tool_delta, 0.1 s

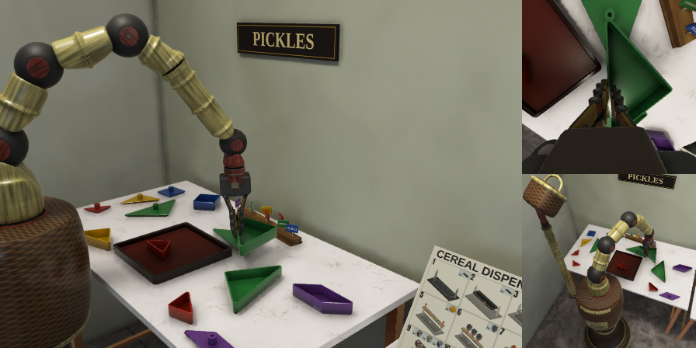R -82 648 1441, 2 100 0, 99 -2 11, 3. Base. Camera 757, 0 31 95, 100 1 0

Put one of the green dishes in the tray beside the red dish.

R532451498500501517497 B500500500
